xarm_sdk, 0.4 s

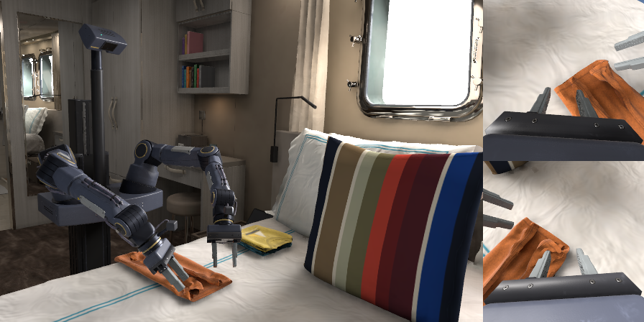R 765 -104 52, 46 44 -77, 69 -72 0, 50. L 757 66 54, 51 -39 -77, -60 -80 0, 50. Base. Camera 1556 -658 548, -71 69 -15, 70 72 3
right.set_servo_cartesian([765.0, -103.8, 52.4, 180.0, -39.8, 43.7])
right.set_gripper_position(389)
left.set_servo_cartesian([757.3, 66.1, 53.7, 179.8, -40.0, -36.5])
left.set_gripper_position(386)
base.move(0.0, 0.0, 0.0)

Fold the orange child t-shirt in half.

right.set_servo_cartesian([771.4, -99.7, 19.8, 180.0, -39.9, 43.8])
left.set_servo_cartesian([763.9, 62.1, 19.7, 179.8, -40.0, -36.5])
left.set_gripper_position(382)
base.move(-0.1, -0.1, 0.0)
